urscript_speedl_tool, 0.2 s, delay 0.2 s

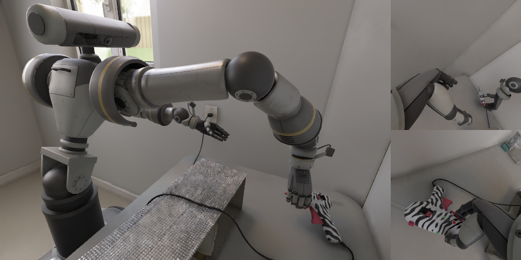R 338 430 496, 17 91 37, -24 40 -89, 33, tips 12 15 104, 18 61 105, 3 61 105, -10 54 101, -23 59 92. L 104 323 750, 47 18 -86, -82 -27 -51, 70, tips 13 2 104, 17 -80 107, 3 -81 105, -10 -81 102, -22 -79 90. Camera 516, 0 38 93, 100 -1 0

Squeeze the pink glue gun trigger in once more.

speedl(in_tool([0.000, 0.028, 0.091, -0.56, 0.39, 0.02]), a=5) # right
rq_move(197) # right
set_thumb([0.000, 0.000, 0.000]) # right
set_index([0.000, 0.000, 0.000]) # right
set_middle([0.000, 0.000, 0.000]) # right
set_ring([0.000, 0.000, 0.000]) # right
set_little([0.000, 0.000, 0.000]) # right
speedl(in_tool([0.000, 0.000, 0.000, 0.00, 0.00, 0.00]), a=5) # left
rq_move(33) # left
set_thumb([0.000, 0.000, 0.000]) # left
set_index([0.000, 0.000, 0.000]) # left
set_middle([0.000, 0.000, 0.000]) # left
set_ring([0.000, 0.000, 0.000]) # left
set_little([0.000, 0.000, 0.000]) # left
